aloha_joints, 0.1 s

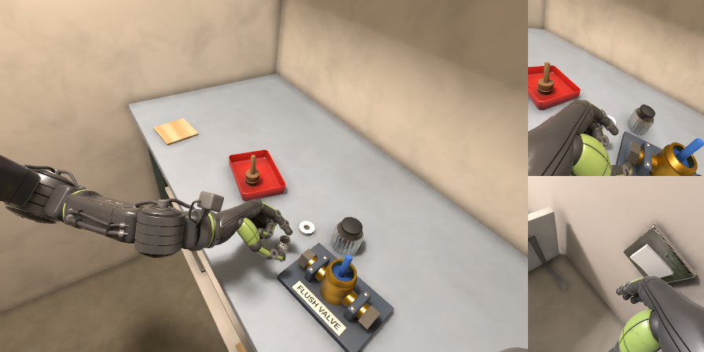R joints 29 7 -4 123 -13 -59 91, 589 -226 1211, 90 42 -7, 43 -87 25, 96, tips 15 -12 123, 21 106 124, 4 106 125, -13 107 122, -28 104 102. L joints 14 26 -46 118 -23 -67 125, 496 77 895, 61 -57 -54, -68 -73 0, 26, tips 15 -18 124, 15 -75 125, 7 -43 73, -10 -41 64, -22 -40 58. Torso joints 446. Camera 290 -188 1359, 37 64 -67, 89 -46 6
[0.237, 0.447, -0.804, 2.056, -0.397, -1.163, 2.187, 0.27, 0.015, -0.018, 0.124, 0.015, -0.075, 0.125, 0.007, -0.043, 0.073, -0.010, -0.041, 0.064, -0.022, -0.040, 0.058, 0.514, 0.127, -0.071, 2.143, -0.233, -1.028, 1.580, 1.00, 0.015, -0.012, 0.123, 0.021, 0.106, 0.124, 0.004, 0.106, 0.125, -0.013, 0.107, 0.122, -0.028, 0.104, 0.102, 0.446]

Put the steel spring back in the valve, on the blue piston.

[0.141, 0.518, -0.764, 2.089, -0.454, -1.158, 2.257, 0.28, 0.015, -0.018, 0.124, 0.015, -0.075, 0.125, 0.007, -0.043, 0.074, -0.010, -0.041, 0.066, -0.022, -0.040, 0.058, 0.514, 0.127, -0.072, 2.142, -0.234, -1.028, 1.581, 1.00, 0.015, -0.012, 0.123, 0.021, 0.106, 0.124, 0.004, 0.106, 0.125, -0.013, 0.107, 0.122, -0.028, 0.104, 0.102, 0.446]
